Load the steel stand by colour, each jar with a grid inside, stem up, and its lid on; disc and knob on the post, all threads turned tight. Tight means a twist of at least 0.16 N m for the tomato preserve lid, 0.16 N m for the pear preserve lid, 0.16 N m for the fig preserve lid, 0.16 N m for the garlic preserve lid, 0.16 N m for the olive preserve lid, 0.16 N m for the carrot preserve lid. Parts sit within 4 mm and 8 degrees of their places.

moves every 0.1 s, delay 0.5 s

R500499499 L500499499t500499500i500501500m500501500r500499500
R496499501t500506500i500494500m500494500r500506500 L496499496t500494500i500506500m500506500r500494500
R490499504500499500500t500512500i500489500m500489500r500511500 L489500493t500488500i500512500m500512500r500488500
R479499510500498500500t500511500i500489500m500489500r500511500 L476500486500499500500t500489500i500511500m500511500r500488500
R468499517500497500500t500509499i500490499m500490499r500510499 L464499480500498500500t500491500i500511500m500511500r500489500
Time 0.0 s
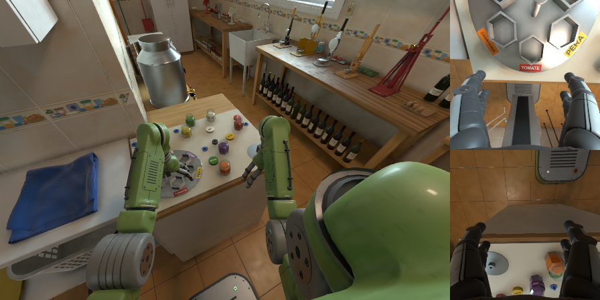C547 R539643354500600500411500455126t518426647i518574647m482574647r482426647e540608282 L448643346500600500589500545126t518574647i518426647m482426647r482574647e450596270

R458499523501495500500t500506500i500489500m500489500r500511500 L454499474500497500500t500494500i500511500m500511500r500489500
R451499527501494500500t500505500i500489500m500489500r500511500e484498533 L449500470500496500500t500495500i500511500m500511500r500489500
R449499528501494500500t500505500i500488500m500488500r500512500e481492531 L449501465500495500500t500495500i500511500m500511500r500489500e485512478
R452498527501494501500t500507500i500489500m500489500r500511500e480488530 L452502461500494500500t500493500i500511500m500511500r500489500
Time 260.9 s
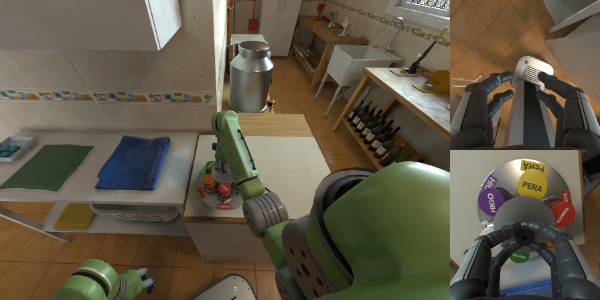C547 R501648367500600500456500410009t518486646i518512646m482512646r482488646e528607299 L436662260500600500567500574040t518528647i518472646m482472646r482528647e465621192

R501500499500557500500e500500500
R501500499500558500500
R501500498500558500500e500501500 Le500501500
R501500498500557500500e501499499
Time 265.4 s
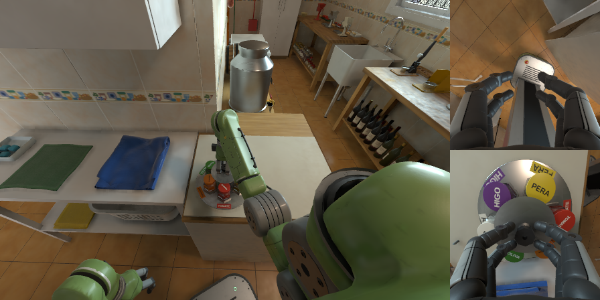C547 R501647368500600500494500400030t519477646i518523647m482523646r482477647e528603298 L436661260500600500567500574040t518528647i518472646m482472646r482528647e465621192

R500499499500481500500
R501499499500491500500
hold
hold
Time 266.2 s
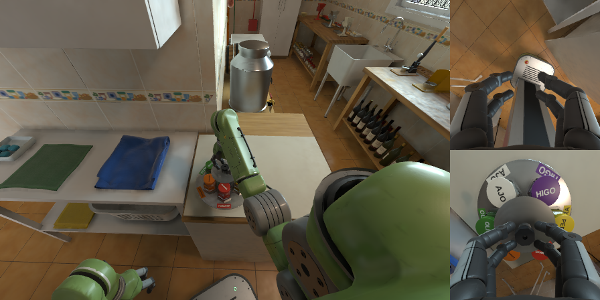C547 R501646368501600500585499447030t519477646i518523647m482523646r482477647e528602298 L436661260500600500567500574040t518528647i518472646m482472646r482528647e465621192

Rt500504500i500495500m500496500r500505500
Rt500504500i500495500m500496500r500505500
Rt500504500i500495500m500496500r500505500
Rt500504501i500495500m500496501r500501500
Rt500504500i500495500m500496500
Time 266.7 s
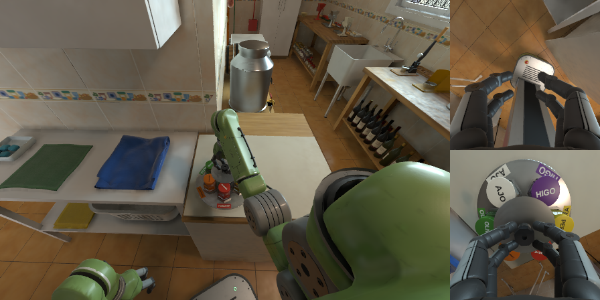C547 R501646368501600500585499448023t519480646i518520647m482520646r482481647e528602298 L436661260500600500567500574040t518528647i518472646m482472646r482528647e465621192

Rt500499500i500500499m500495500
Rt500506497i500492496m500493497r500510496
R500500499t500516492i500478489m500480490r500524489
Rt499520491i500474487m500475487r500529486
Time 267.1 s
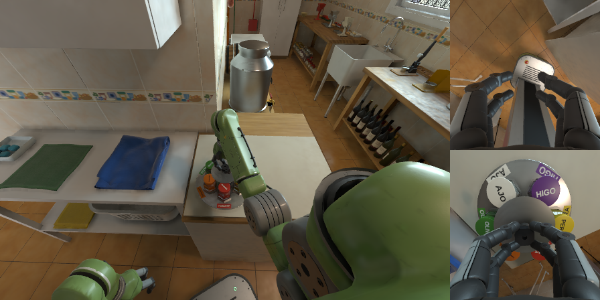C547 R501646368501600500585499448014t519485646i518515647m482516646r482484647e528602298 L436661260500600500567500574040t518528647i518472646m482472646r482528647e465621192

R500499499500506501500r500527487
R500499499500517501500t499517492r500525487
R500500499500531500500
R500500499500546499500
R500500499500555500500
R500500499501558500500t499518492i500474487m500475487r500526487e500504500
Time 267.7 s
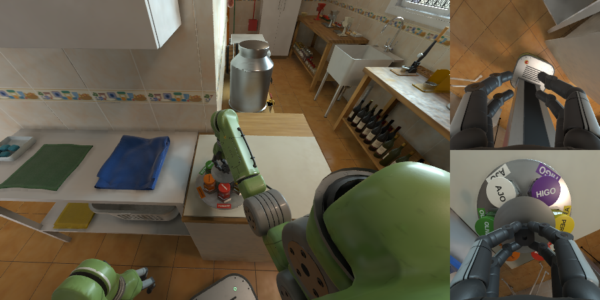C547 R501647368501600500585499448007t519488646i518511646m482512646r482487646e528602298 L436661260500600500567500574040t518528647i518472646m482472646r482528647e465621192

R501500499500558500500t499520490i500470484m500471484r500529484
R500500499500558500500t499522488i500467481m500468481r500532481e500499500
R500500499500558500500t499524487i500467480m500467480r500534480e500499500
R500500499500557500500e500499499
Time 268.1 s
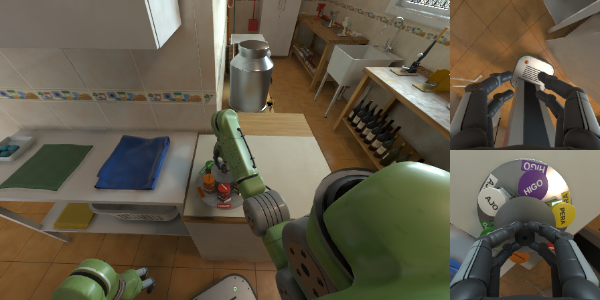C547 R501647368500600500557499418007t519488646i518511646m482512646r482488646e528605299 L436661260500600500567500574040t518528647i518472646m482472646r482528647e465621192

R501500499500558500500e500501500
R501499499500558500500e500500500
R501500499500558500500e500500500
R501500499500558500500e500500500
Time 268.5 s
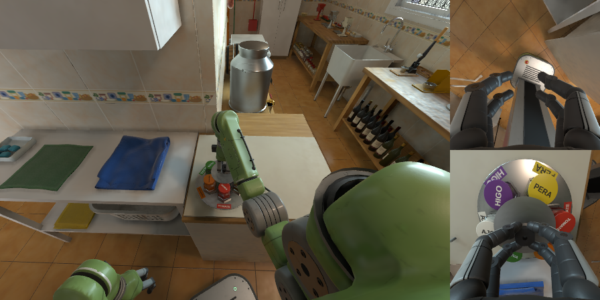C547 R501648368500600500479500402006t519489646i518511646m482512646r482488646e528607299 L436662260500600500567500574040t518528647i518472646m482472646r482528647e465621192

R501499499500558500500e500500500
R501499499500558500500e500500500
R501499499500558500500e500500500
R501499499500559500500t499521489i500470483m500470483r500530483e500500500
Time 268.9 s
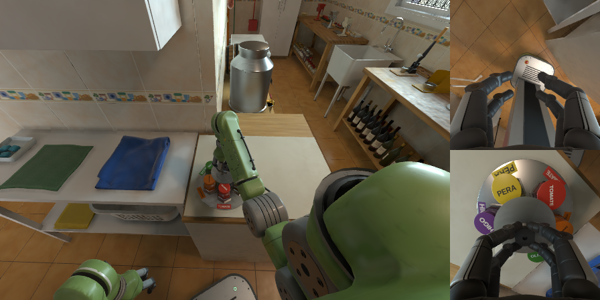C547 R501648368500600500414500449006t519489646i518511645m482512645r482488646e528607299 L436662260500600500567500574040t518528647i518472646m482472646r482528647e465621192

R501499499500555500500t499522488i500468481m500468481r500531481e500500500
R501499499500549500500t499523487i500467480m500467480r500533480e500500500
R501499499500541500500
R502499498500533500500t498516490e500501499
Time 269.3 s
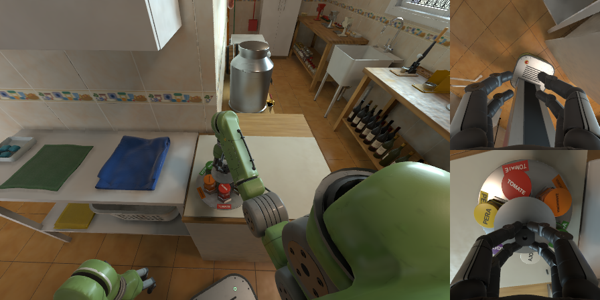C547 R501648368500600500404500528006t519489646i518511645m482512645r482488646e528607299 L436662260500600500567500574040t518528647i518472646m482472646r482528647e465621192

R501499498500524500500
R501499498500517500500
R501499498500511500500
Rt497515491i500469480m500466480r500534479
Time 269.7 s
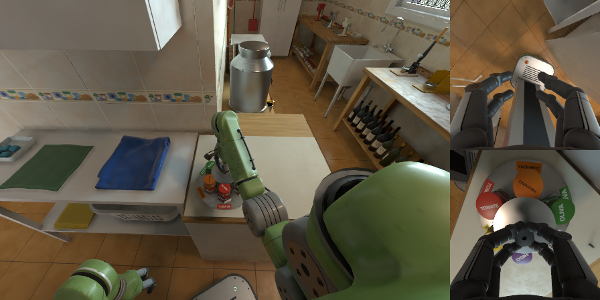C547 R501648368500600500450500587000t520495643i518508645m482513646r482488646e528607299 L436662260500600500567500574040t518528647i518472646m482472646r482528647e466621192

hold
hold
R501498498500502501500t498511494i500474485m500471484r500529484
Rt499492501i500497497m500493496r500506496
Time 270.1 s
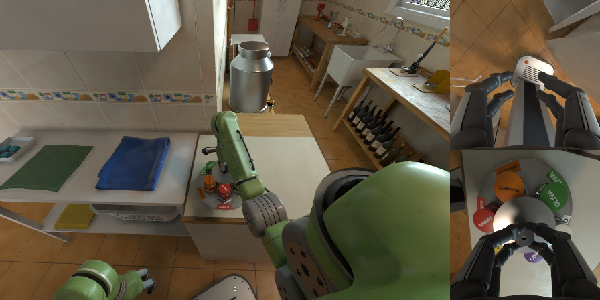C547 R501649368501600500483500599000t521497642i518507645m482512645r482489646e528608299 L436663260500600500567500574040t518528647i518472646m482472646r482528647e466621191

Rt498473504i500525502m500521501r500478501
Rt498467504i500534502m500531501r500468501
Rt498468503i500538501m500534501r500465501
R500498498t499481500i500521500m500518500r500480500
R500498499t499493500i500507500m500505500r500494500
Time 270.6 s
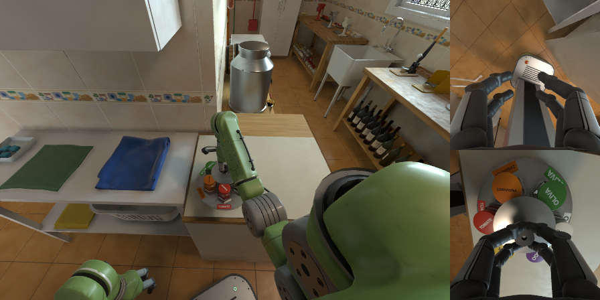C547 R501648368500600500486500599000t521496643i518507645m482512645r482489645e528609299 L436663260500600500567500574040t518528647i518472646m482472646r482528647e465621191

R500496500r500501500
R502490501i500498500
R506483503
R517475510501499500500r500501500
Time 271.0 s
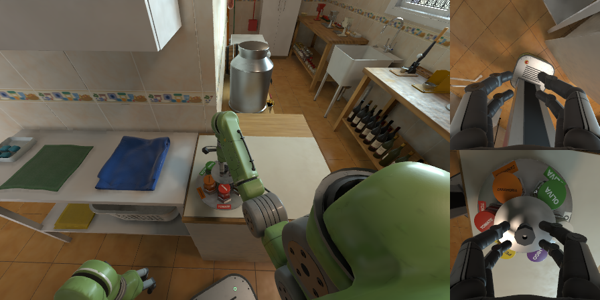C547 R501648368500600500488500599057t519464647i518537647m482538647r482462647e528609299 L436663260500600500567500574040t518528647i518472646m482472646r482528647e465621192

R529471518500498500500
R539472525500495500500
R543476527500493500500
R537482524500491500500
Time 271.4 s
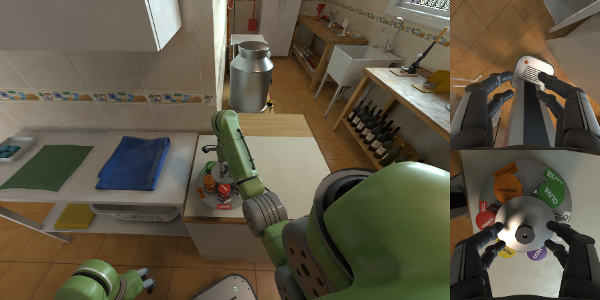C547 R501646368500600500488500599071t518457647i518544647m482543647r482456647e528607299 L436663260500600500567500574040t518528647i518472646m482472646r482528647e465622192

R528487517501491500500
R518492511501492499500
R512494506501495499500
R506496502
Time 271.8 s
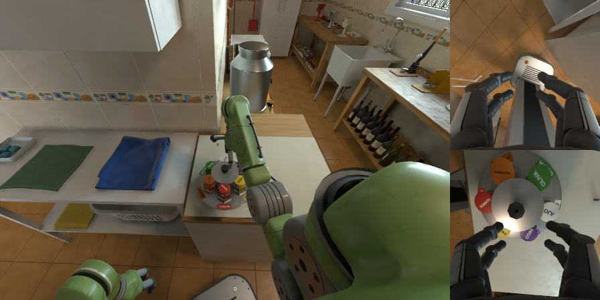C547 R512636375500600500484500599070t518457647i518543647m482543647r482457647e530599305 L436663260500600500567500574040t518528647i518472646m482472646r482528647e465622192

hold
R500499499500500500500e500495499 Le500501500
hold
hold
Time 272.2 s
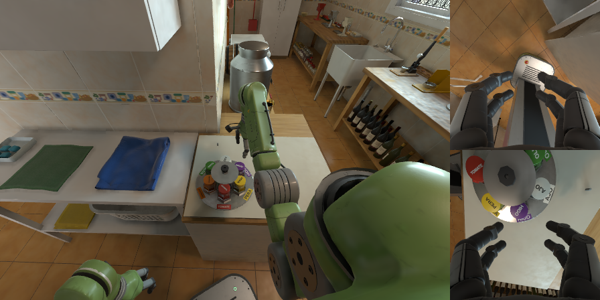C547 R524630383499600500473500596070t518457647i518543647m482543647r482457647e534593310 L436663260500600500567500574040t518528647i518472646m482472646r482528647e465622191

hold
hold
hold
hold
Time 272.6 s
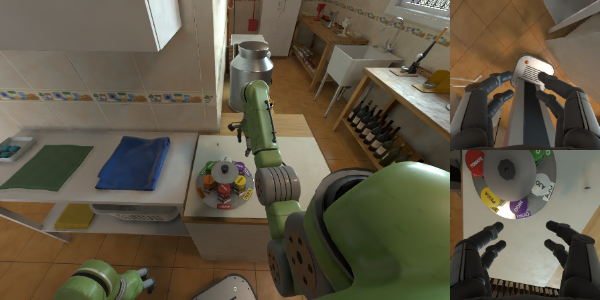C547 R526630384500600500471500596070t518457647i518543647m482543647r482457647e535592311 L436663260500600500567500574040t518528647i518472646m482472646r482528647e465622192

hold
hold
hold
hold
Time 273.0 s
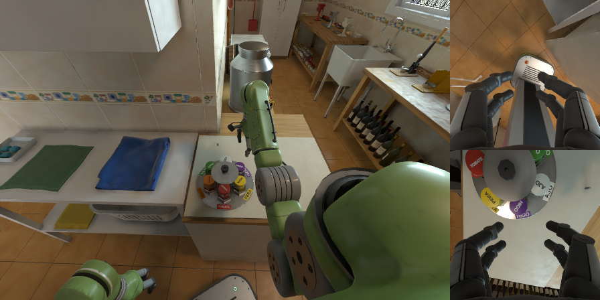C547 R526630384500600500471500596070t518457647i518543647m482543647r482457647e535591311 L436663260500600500567500574040t518528647i518472646m482472646r482528647e465622192

hold
hold
hold
hold
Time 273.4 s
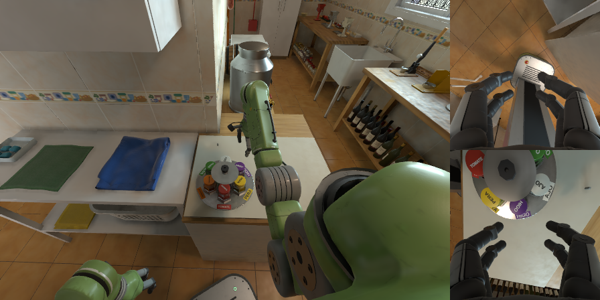C547 R526630384500600500471500596070t518457647i518543647m482543647r482457647e535591311 L436663260500600500567500574040t518528647i518472646m482472646r482528647e465622192

done
